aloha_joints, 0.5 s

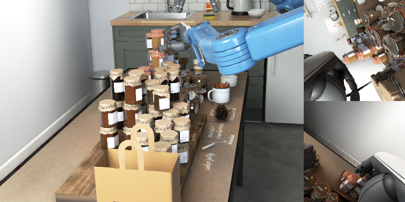R joints 52 58 -25 113 58 -96 32, 718 -419 465, 0 0 -100, 100 0 0, 136, tips 21 -15 175, 30 148 177, 6 149 178, -18 150 173, -40 147 146. L joints 69 17 -86 93 5 -30 -11, 849 -212 325, 94 -16 -29, 17 99 1, 0, tips 25 -54 154, 27 -75 157, 10 -62 94, -14 -59 84, -30 -57 76. Torso joints 465. Camera 423 1662 728, 23 -92 -31, -97 -23 -4
[1.213, 0.304, -1.509, 1.630, 0.085, -0.521, -0.199, 0.00, 0.025, -0.054, 0.154, 0.027, -0.075, 0.157, 0.010, -0.062, 0.094, -0.014, -0.059, 0.084, -0.030, -0.057, 0.076, 0.903, 1.007, -0.429, 1.965, 1.020, -1.667, 0.560, 1.00, 0.021, -0.015, 0.175, 0.030, 0.148, 0.177, 0.006, 0.149, 0.178, -0.018, 0.150, 0.173, -0.040, 0.147, 0.146, 0.465]

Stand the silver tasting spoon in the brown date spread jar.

[1.233, 0.280, -1.556, 1.584, 0.136, -0.519, -0.217, 0.00, 0.025, -0.057, 0.153, 0.027, -0.071, 0.154, 0.010, -0.062, 0.094, -0.015, -0.060, 0.084, -0.030, -0.057, 0.076, 0.902, 1.008, -0.428, 1.964, 1.020, -1.666, 0.560, 1.00, 0.021, -0.015, 0.175, 0.030, 0.148, 0.177, 0.006, 0.149, 0.178, -0.018, 0.150, 0.173, -0.040, 0.147, 0.146, 0.465]
